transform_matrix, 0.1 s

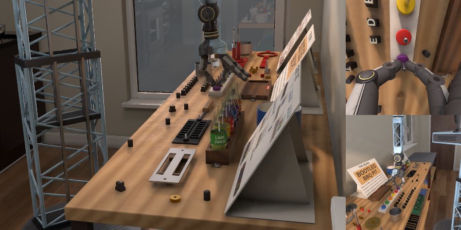R 317 511 58, 8 7 -99, 72 68 10, 5, tips 0 -15 176, 30 122 159, 0 13 179, -30 121 161. Base. Camera 1930 -724 546, -81 51 -30, 54 84 -3
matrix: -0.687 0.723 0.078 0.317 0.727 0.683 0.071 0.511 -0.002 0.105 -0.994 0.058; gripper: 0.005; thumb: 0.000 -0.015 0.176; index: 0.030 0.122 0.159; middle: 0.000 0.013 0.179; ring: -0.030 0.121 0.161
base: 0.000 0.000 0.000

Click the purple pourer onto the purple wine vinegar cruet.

matrix: -0.687 0.723 0.078 0.317 0.727 0.683 0.071 0.511 -0.002 0.105 -0.994 0.059; gripper: 0.000; thumb: 0.000 -0.005 0.171; index: 0.030 0.123 0.159; middle: 0.000 -0.006 0.169; ring: -0.030 0.122 0.159
